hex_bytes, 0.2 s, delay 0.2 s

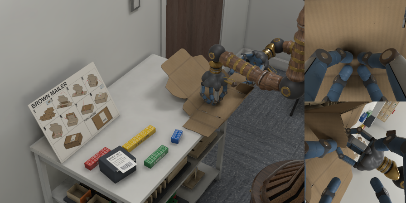R 440 1324 1978, -77 26 -59, -35 -93 5, 99, tips 0 -59 179, 60 0 179, 0 60 179, -59 0 178. L 296 1425 1895, 0 100 0, 14 0 -99, 20, tips 0 19 178, 20 0 178, 1 -20 178, -19 0 179. Base. Camera 1445, -1 60 80, 100 1 0

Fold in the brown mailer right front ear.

7C57BF61C80B7F180B7C5800800800800800800800800800800800800800800800800800800D95800800800800800800800800800800800800800800800
